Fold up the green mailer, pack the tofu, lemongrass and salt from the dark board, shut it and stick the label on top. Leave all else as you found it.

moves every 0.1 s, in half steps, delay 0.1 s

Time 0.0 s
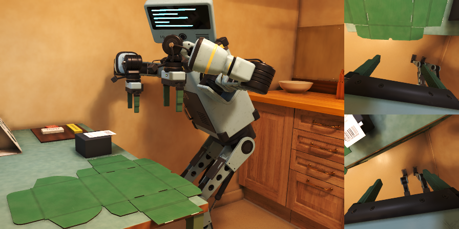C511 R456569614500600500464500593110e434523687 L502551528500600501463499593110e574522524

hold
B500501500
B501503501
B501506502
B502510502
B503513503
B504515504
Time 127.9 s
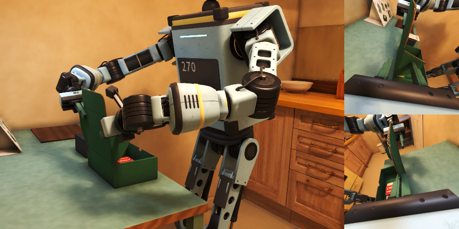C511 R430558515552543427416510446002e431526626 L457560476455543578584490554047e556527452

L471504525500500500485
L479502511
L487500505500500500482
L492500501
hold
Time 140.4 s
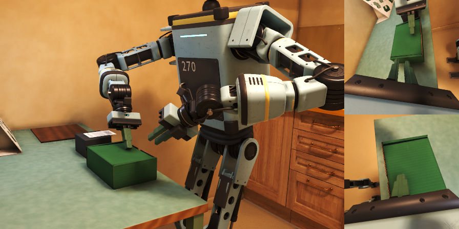C511 R465585515521581445417485446000e430518615 L488566476432562539573554541015e602522452

L495498493507488465500
L487506499505488465500
L483508501504490472500
L487506501503494481500
L494504500502498488500
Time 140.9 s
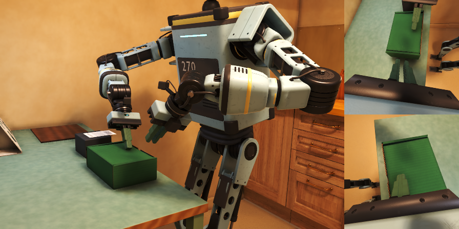C511 R465585515522581445417486446000e430519615 L486566475449578537581529552011e592524450

L497500499500500496503
L499500498
hold
L500500500501500502496
hold
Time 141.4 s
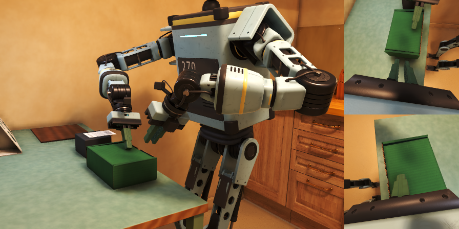C511 R465585515522581445417486446000e430519615 L485566476451579537581526552014e589525450

L499500498500500500500
hold
hold
R500502500e496494495
R500492500e494488496
R499476503501500502500
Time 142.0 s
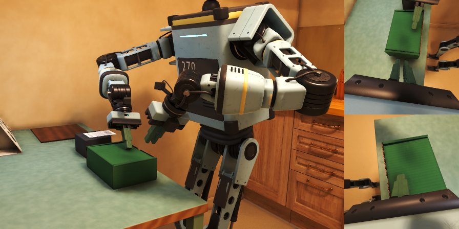C511 R465585515522581445417486446000e429518615 L485567475451579537581526553010e589525449

R495462509500502506510
R490468528500506515507 L501500502
R485480547499508524504
R481484558497510529500
R479484559498512531503
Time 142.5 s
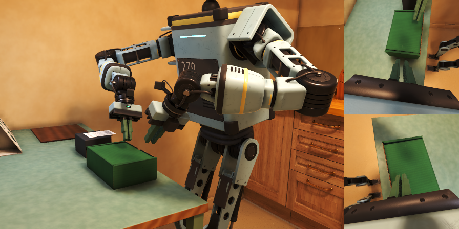C511 R463578521511583445417477449007e427514620 L485566475451579537581526553010e589525449

R480484560499512533500
R478484561499512533504
R478486561499512533500
R478488561499512533503
R480490562499514533500e503506529
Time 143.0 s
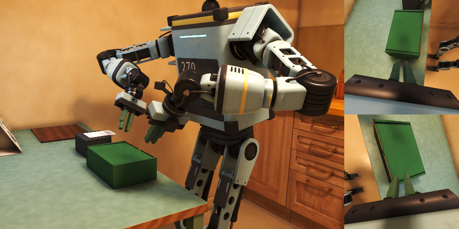C511 R457573538479580443423450459014e427515632 L485566475451579537581526553010e589525449

R480492562499514533504e504508526
R483500563499512533500e507518527
R486510564499512533503e511528526
R484512565499512533500
R483510563499512533504
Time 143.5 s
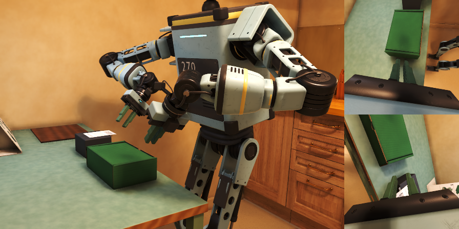C511 R452572555449567446438428469024e428519640 L485566475451579537581526553010e589525449

R486512564499512533500
R485512563499512533500
R488508550498510527500e525538535
R491506536500508520500e526534537
R495504519e515520520
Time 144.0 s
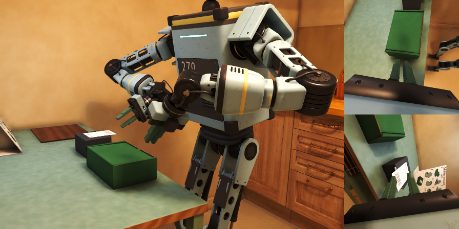C511 R448575572427547451459412476028e434527649 L485566475451579537581526553010e589525449

R498502505499502503500e504506505
hold
hold
R495516509499498503500 L488506514500500496503
R488530518497496503500 L475510528502498488497
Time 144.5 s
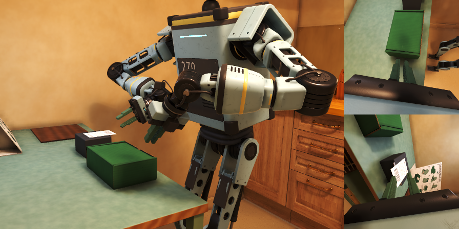C511 R447575574424544453463410477028e435530652 L485566475451579537581526553010e589525449

R479538517498494505500 L459512541504498483500
R472538511496494506497 L448516552506498478488
R469530498496496506500 L444520558505496476500
R469518487497500503500 L447518555506496478500
R476508484e493496488 L457514544506498482500
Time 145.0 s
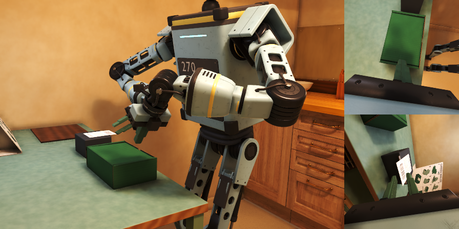C511 R441584577424539448468408478025e437529657 L474570487464584539583510555000e569533452

R485504489e494494490 L470510532504498488500
R493500494 L485506517
L496502506499500498500
hold
R500500500500500500493
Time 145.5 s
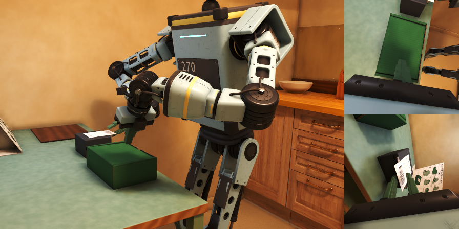C511 R437585575423538448469407479025e436528655 L467573494472587541583500556000e557536456

hold
hold
hold
R500502500500500500482
hold
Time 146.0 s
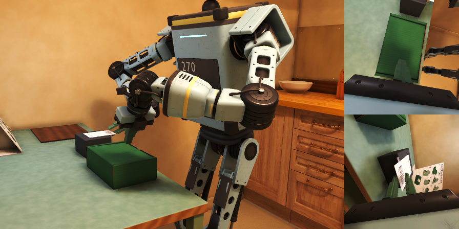C511 R437585575423538448469407479018e436528655 L467573494472587541583500556000e557536456

hold
L499502498
hold
hold
R503512501
